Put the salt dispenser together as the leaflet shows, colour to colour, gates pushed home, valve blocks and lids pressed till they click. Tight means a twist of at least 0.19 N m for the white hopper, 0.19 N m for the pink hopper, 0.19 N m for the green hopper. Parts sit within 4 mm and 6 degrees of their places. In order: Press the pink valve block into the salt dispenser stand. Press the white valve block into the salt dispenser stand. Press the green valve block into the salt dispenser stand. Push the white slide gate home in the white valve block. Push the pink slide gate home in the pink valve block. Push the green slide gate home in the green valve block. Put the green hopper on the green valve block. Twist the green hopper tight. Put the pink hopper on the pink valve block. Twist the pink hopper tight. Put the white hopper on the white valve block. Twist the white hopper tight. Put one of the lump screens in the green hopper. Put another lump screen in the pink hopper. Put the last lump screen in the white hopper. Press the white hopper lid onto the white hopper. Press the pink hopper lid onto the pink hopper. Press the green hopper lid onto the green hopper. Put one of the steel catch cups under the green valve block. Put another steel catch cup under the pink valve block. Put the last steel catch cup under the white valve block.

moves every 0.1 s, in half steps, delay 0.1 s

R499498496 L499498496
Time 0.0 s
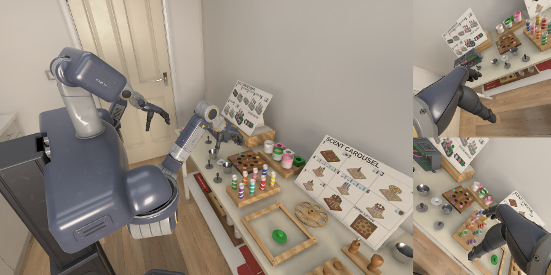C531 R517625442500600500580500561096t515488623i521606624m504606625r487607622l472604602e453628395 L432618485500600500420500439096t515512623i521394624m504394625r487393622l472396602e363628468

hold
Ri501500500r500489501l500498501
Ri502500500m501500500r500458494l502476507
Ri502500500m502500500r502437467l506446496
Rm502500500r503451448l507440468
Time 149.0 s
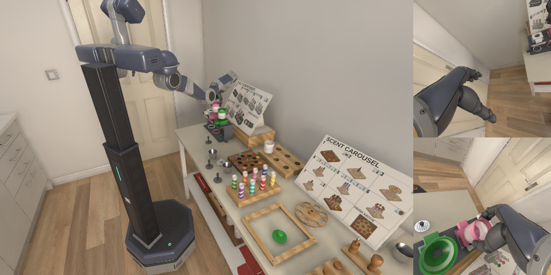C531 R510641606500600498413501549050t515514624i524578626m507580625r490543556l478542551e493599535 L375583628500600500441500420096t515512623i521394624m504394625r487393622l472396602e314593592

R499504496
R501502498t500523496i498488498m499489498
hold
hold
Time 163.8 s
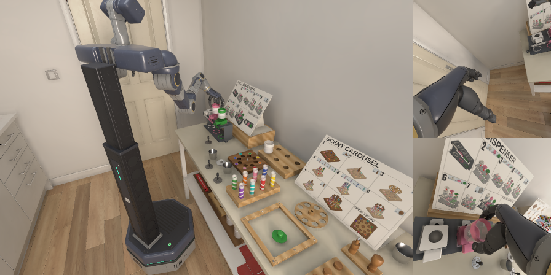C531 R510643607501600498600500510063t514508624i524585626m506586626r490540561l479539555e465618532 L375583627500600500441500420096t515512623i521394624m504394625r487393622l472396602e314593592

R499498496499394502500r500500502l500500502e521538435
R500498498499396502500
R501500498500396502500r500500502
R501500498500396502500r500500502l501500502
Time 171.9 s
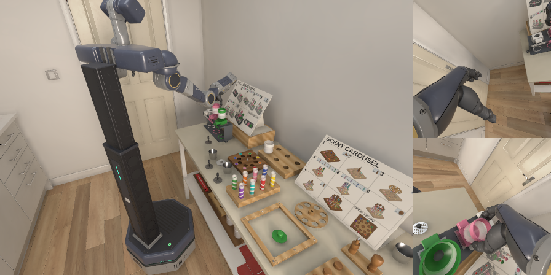C531 R510643607501600498419501559054t514511624i524580626m506580625r490541566l479539559e492603532 L375583628500600500441500420096t515512623i521394624m504394625r487393622l472396602e314593592

R501500496500556498500t503522497i499492499m500493498r500500497l501500497
R499500496501578498500t502523497i499490499m500490498
R499500496501594498500t502523496i499488498m500488497r500500497l501501497
R500500498501602498500r500500497
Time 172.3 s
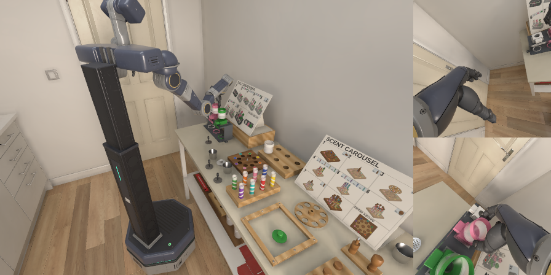C531 R511643606501600498464502593051t514514624i524580625m506580625r490540562l479539556e484616523 L375583627500600500441500420096t515512623i521394624m504394625r487393622l472396602e314593592

R498500499501602498500l500500498
R498500499502602500500r500501497l500500498
R500500498502604500500
R500500498500604498500r500501497l500501498
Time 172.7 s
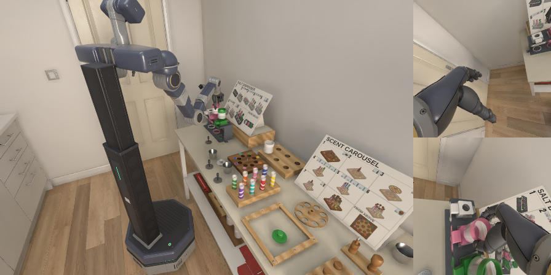C531 R511643606500600498541502591051t514514624i524580625m506580625r490541559l479540554e472624518 L375583627500600500441500420096t515512623i521394624m504394625r487393622l472396602e314593592

R500500500499604496500
R500500500499604496500
R500498500501602498500t504523496m500489498r500501499l500501499
R500498500501604498500
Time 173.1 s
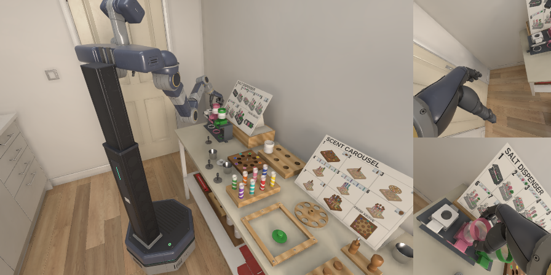C531 R510644606500600499593501536051t514514624i524579625m506579625r490542557l478541552e467621526 L375583627500600500441500420096t515512623i521394624m504394625r487393622l472396602e314593592

R502498500499604496500
R502498500499602496500
R502498500499598496500
R501498498499584496500
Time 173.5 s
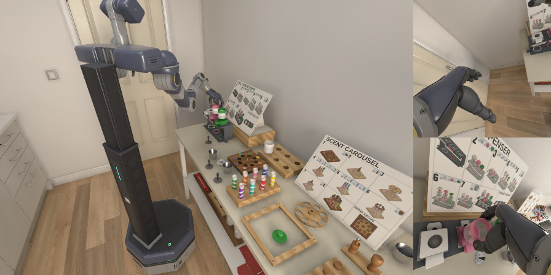C531 R510644606500600499592499460051t513513624i524579625m506579625r490542557l478542551e465607543 L375583627500600500441500420096t515512623i521394624m504394625r487393622l472396602e314593592

R501498498500568498500
R501498498498540499500
R501498498498514499500
hold
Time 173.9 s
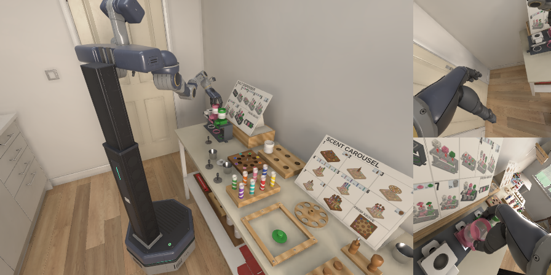C531 R510644607501600499574498433051t512514624i524579625m506580626r490542557l478542551e466596551 L375583627500600500441500420096t515512623i521394624m504394625r487393622l472396602e314593592

Rt507523496i499489499r499501499l500500499
Rt506519498i499491500m500490498r500501499
R501498498498496500500t502507500i500497500m500496500l501500500
R501498498498492500500t499499500i500500499m500501500r500499501l500500501
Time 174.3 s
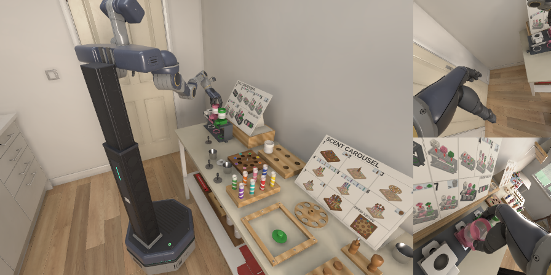C531 R510644607501600499574499433052t513513624i524580626m506580626r490543556l478542551e466596551 L375583627500600500441500420096t515512623i521394624m504394625r487393622l472396602e314593592

R501498498498492500500t499498500i500502500m500502500r500499501
R501498496498490500500t500497500i500503500m500503500
R499500496498470500500t500497500i500504500m500504500
R499500496500446500500t502497500r500500502l500500501
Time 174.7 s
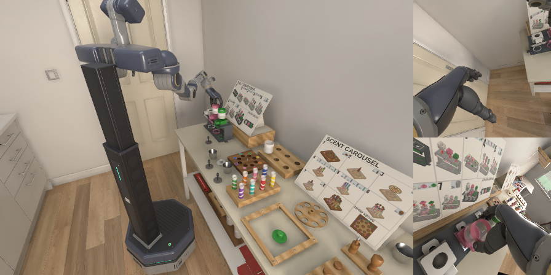C531 R511644607501600498582498443059t512510624i524583625m506583626r490542557l478542552e465601548 L375583628500600500441500420096t515512623i521394624m504394625r487393622l472396602e314593592

R499498494500422502500i500502500m500502499r500497504l501498505
R499498494499406502500t502499500r500498506l501499503
R499500496499398502500t501500500r500500504l501497504
R500500498500394502500r500501503l501499503
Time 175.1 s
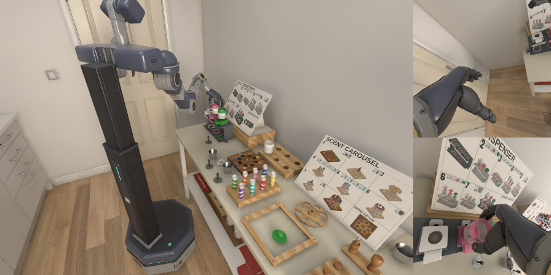C531 R510644606500600498600500508062t514508624i524585625m506585625r490540563l478540556e465617532 L375583627500600500441500420096t515512623i521394624m504394625r487393622l472396602e314593592

R501498498500394502500r500500502l501499503
R501498498500396502500r500500502
R501498498500396502500r500500502l500500501
R501498496500396502500l500501501
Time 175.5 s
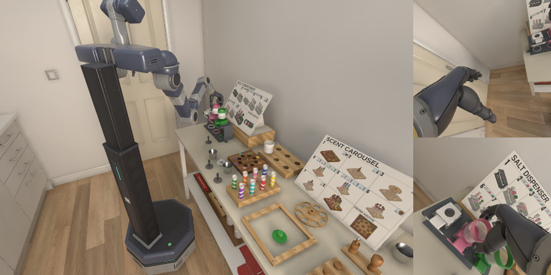C531 R510644606501600497563501577062t514508624i524585625m506585625r490540565l479539559e469624520 L375583627500600500441500420096t515512623i521394624m504394625r487393622l472396602e314593592

R501498498500396502500
R501498498499396504500
R501498498499396504500
R501498498499394504500
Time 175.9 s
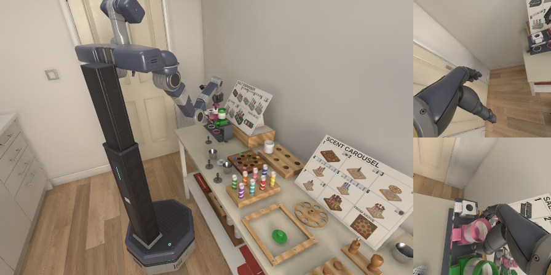C531 R510644606502600497489503599062t514508624i524585625m506585625r490541566l479539559e479620521 L375583627500600500441500420096t515512623i521394624m504394625r487393622l472396602e314593592

R501498498499394504500
R501496498499398504500
R501496496501412504500
R501496496501430504500
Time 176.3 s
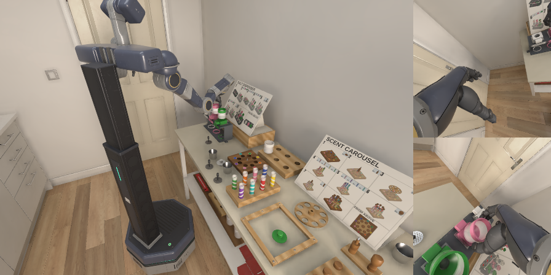C531 R511644607501600498424502565062t514508624i524585625m506585625r490541566l479539559e491605531 L375583628500600500441500420096t515512623i521394624m504394625r487393622l472396602e314593592

R499496496500460502500
R499496496500486500500
hold
hold
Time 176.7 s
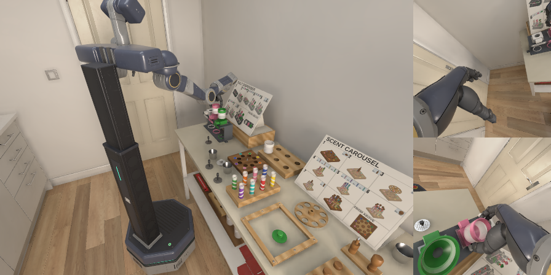C531 R510644607501600498413502549062t514508624i524585625m506585625r490541566l479539559e493599535 L375583628500600500441500420096t515512623i521394624m504394625r487393622l472396602e314593592

R501498496500504500500t501504500i500497500m500497500
R501500498500508500500t501506500i500495500m500495500
R500500498500508500500i500495500
R499500496500508500500t500505500i500495500m500495500
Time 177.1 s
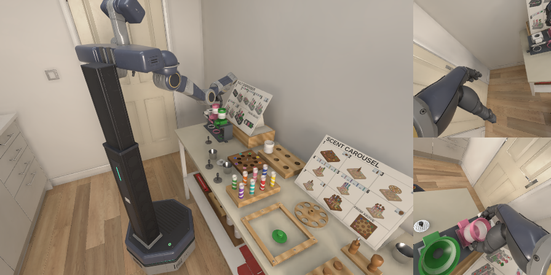C531 R510644607501600498415502553054t515512624i524581625m506581625r490541566l479539559e493600534 L375583628500600500441500420096t515512623i521394624m504394625r487393622l472396602e314593592

R501498496500510500500t500499500i499500500m500495500
R501498496502516500500t501501500i499499500m501500500
R501500496502536500500t501511499i499495499m500496499r500500499l500500499
R501500496500558498500t502522497i499489499m500492498r500500497l500500497
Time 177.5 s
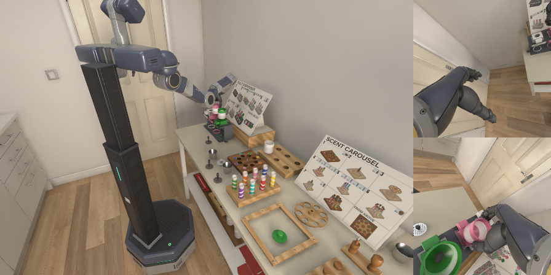C531 R510644607501600498425502566053t514512624i524581625m507580625r490541566l479539559e491605531 L375583628500600500441500420096t515512623i521394624m504394625r487393622l472396602e314593592

R499500496500580498500t503527495i499487498m499488497
R499500496501596498500i499487498m499487497r500500497l501500497
R498500499501604498500t503526495i499485498m499486497r500500497
R498500499501606498500l501501498
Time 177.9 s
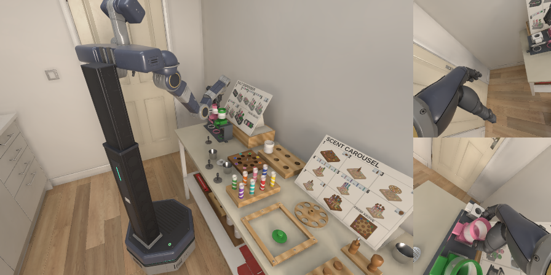C531 R511644606501600498485502599050t514514624i524580625m506579625r490540562l479539556e480619521 L375583627500600500441500420096t515512623i521394624m504394625r487393622l472396602e314593592

R500500498501606498500m500487497r500500497l500501498
R500500498500606498500
R498500499500606498500r500501497l500500498
R498500499501606498500
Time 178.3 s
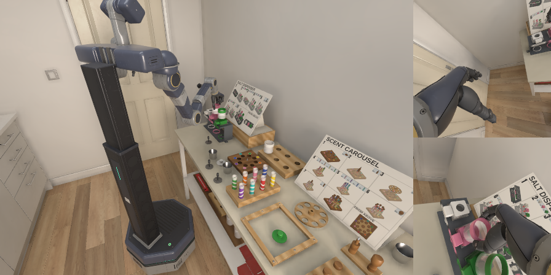C531 R511644606500600498561502579050t514514624i524579625m506579625r491541559l479540553e470624519 L375583628500600500441500420096t515512623i521394624m504394625r487393622l472396602e314593592

R500500500501606496500r499501498l500501498
R500500500499608496500
R500500500500608498500
R502498500500604498500t506527495r500501499
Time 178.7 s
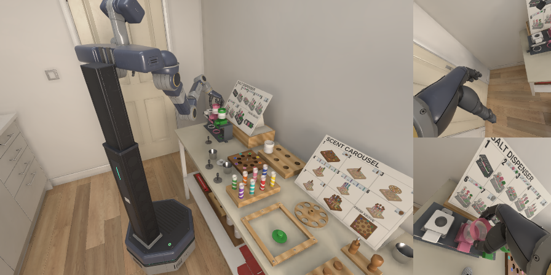C531 R510644607500600499600500510050t510514624i525579625m507579625r490541557l478541551e466618531 L375583627500600500441500419096t515512623i521394624m504394625r487393622l472396602e314593592

R501498498499590496500
R501498496499570496500t512527495i498488498r500501499
R499498494498540499500t519527495m498485496r500501499
Rt522527495i496488498
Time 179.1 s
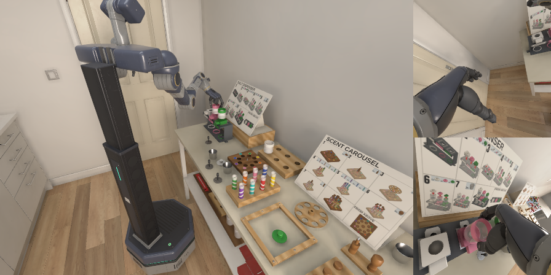C531 R510644607501600498592498461048t504515623i527577625m507580625r490543556l478541551e465607543 L375583628500600500441500420096t515512623i521394624m504394625r487393622l472396602e314593592

hold
Rt522528495
R499498494500506500500t515521497i497491498m499489497
Rt505507500i499497500m500496500
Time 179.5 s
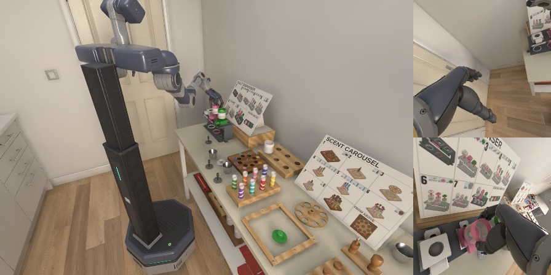C531 R510644607501600498592498461049t507515624i527577625m506580625r490543556l478541551e465607543 L375583628500600500441500420096t515512623i521394624m504394625r487393622l472396602e314593592

Rt498500500i500501500m500501500
Rt498498500i500502500m500502500
Rt499497500i499503500m500503500
Rt499496500i500503500m500504500
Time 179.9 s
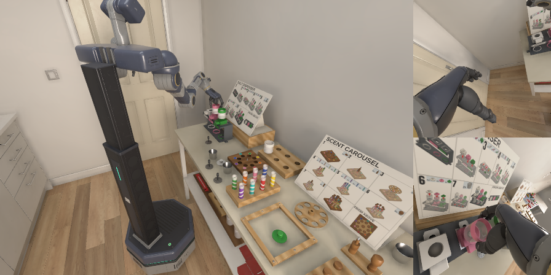C531 R510644606501600498591498459054t505512624i527580625m506582625r490543556l478541551e465607543 L375583628500600500441500420096t515512623i521394624m504394625r487393622l472396602e314593592

Rt504493500i498508500m500507500r500498504l500499502
R501498498t507495501i498506500m500504500r500499504l500498505
Rt508497501i498504500r500498507l500499504
Ri498501500
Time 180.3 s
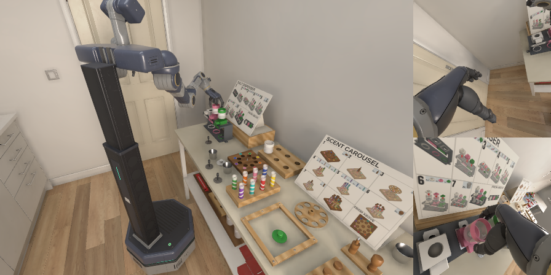C531 R510644607501600498591498459067t512506624i525587625m506588626r490541561l478540555e465607543 L375583628500600500441500420096t515512623i521394624m504394625r487393622l472396602e314593592

Rt503500500r500500503l500500502
R499492496500494500500r500500502
R499482496500486500500r500500502
R501472496500478500500r500500502l501500502
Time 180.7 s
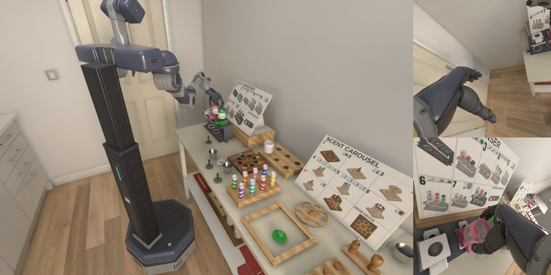C531 R510642607501600498593498463067t514506624i524588625m506588626r490540565l478540557e465608543 L375583628500600500441500420096t515512623i521394624m504394625r487393622l472396602e314593592

R503464495500470502500
R508460490500466502500r500500501
R517464477500468500500l500499501
R540476453500476500500
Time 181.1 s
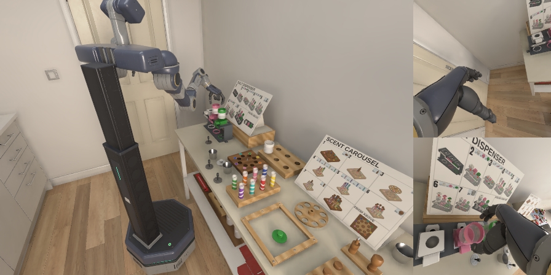C531 R512634605501600498599499487067t514506624i524588625m506588626r490540566l479539559e466612538 L375583628500600500441500420096t515512623i521394624m504394625r487393622l472396602e314593592

R561488430500484500500
R569494419500486502500
R569496419500486502500
R567496420500486500500
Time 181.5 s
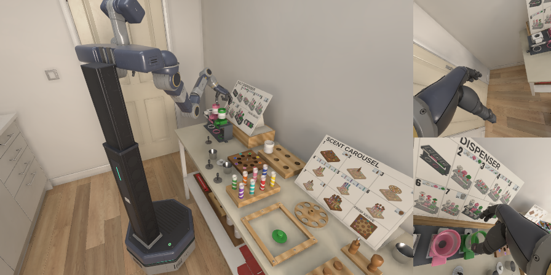C531 R527632589500600498600500499067t514506624i524588625m506588626r490540566l478539559e471619527 L375583627500600500441500420096t515512623i521394624m504394625r487393622l472396602e314593592

R567494420502486500500
R567494420502488500500
R568494422500488500500
R569494421500486500500
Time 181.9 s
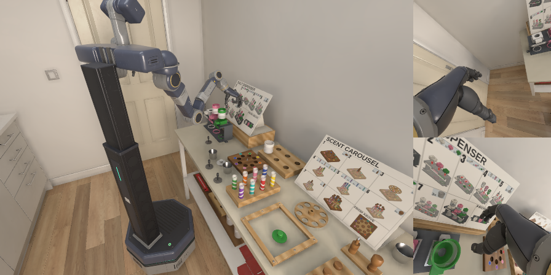C531 R542631572500600499600500509067t514506624i524588625m506588626r490540566l478539559e475623518 L375583627500600500441500420096t515512623i521394624m504394625r487393622l472396602e314593592

R569496421500486500500
R569496419500488500500
R567494420500488500500
R568496422502486500500
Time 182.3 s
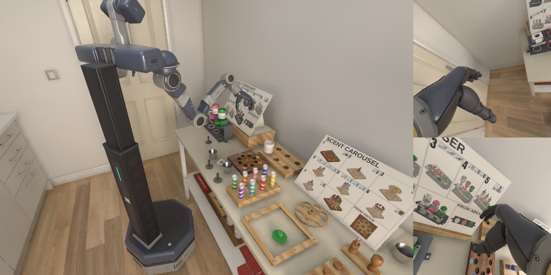C531 R557630555500600499598500519067t514506624i524588625m506588626r490540566l478539559e480624513 L375583627500600500441500420096t515512623i521394624m504394625r487393622l472396602e314593592

R566502422502486500500
R561526428500488500500
R555554437500490498500
R548570443500490498500
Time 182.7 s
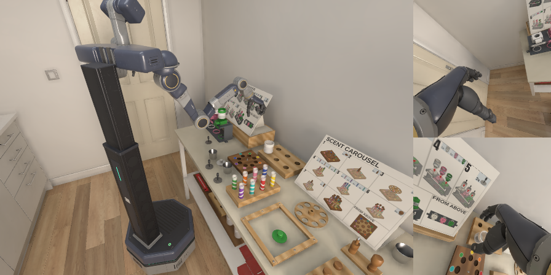C531 R572636539500600499596500529067t514506624i524588625m506588626r490540566l478539559e484623508 L375583627500600500441500420096t515512623i521394624m504394625r487393622l472396602e314593592

R545574446500490500500
R545576446502492500500
R545576446502492500500
R543574446500492500500
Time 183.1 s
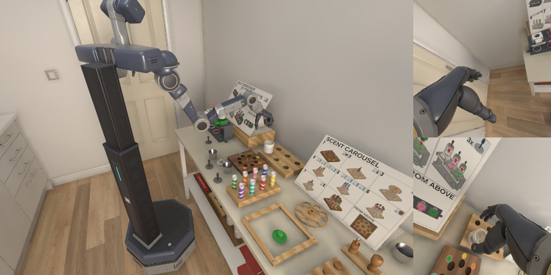C531 R582653528499600500593501536067t514506624i524588625m506588626r490540566l478539559e486624503 L375583627500600500441500420096t515512623i521394624m504394625r487393622l472396602e314593592

R542568451500492498500
R530552464500494498500
R519534475500496498500
R507516488
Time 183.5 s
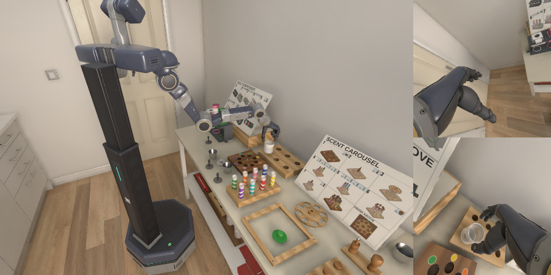C531 R589665520500600499591500540067t514506624i524588625m506588626r490540566l478539559e490622500 L375583627500600500441500420096t515512623i521394624m504394625r487393622l472396602e314593592

R501502496
hold
hold
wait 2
R498500500
